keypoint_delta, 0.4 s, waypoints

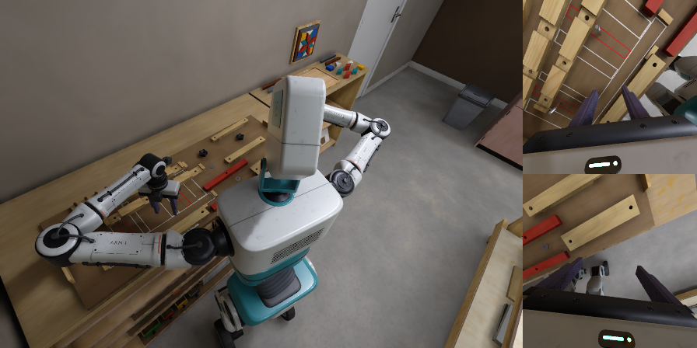R 220 827 839, 0 100 0, 98 0 22, 128. L -269 891 545, 0 100 0, 100 0 -4, 57. Base. Camera 984, 8 76 65, 99 -11 0

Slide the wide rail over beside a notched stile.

R502500501498498498498502499 L542508468483501454516501542 B500500500
